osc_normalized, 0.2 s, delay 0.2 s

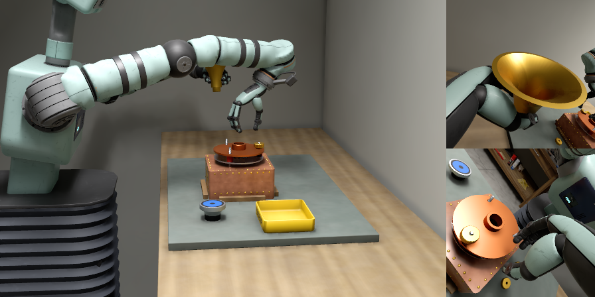R 549 -60 1008, 2 0 -100, -97 -23 -1, 33, tips 13 16 104, 20 62 105, 5 62 105. L 498 305 1078, 0 -95 -31, -100 0 0, 28, tips 13 -19 104, 20 -58 105, 5 -60 105. Base. Camera 349 -1661 1363, 8 97 -25, 100 -9 -1

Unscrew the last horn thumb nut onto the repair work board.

[0.019, -0.071, -0.012, 0.006, -0.007, -0.531, 0.18, 0.000, 0.000, 0.000, 0.000, 0.000, 0.000, 0.000, 0.000, 0.000, 0.000, 0.000, 0.000, 0.000, 0.000, 0.000, 0.68, 0.000, 0.000, 0.000, 0.000, 0.000, 0.000, 0.000, 0.000, 0.000, 0.000, 0.000, 0.000]
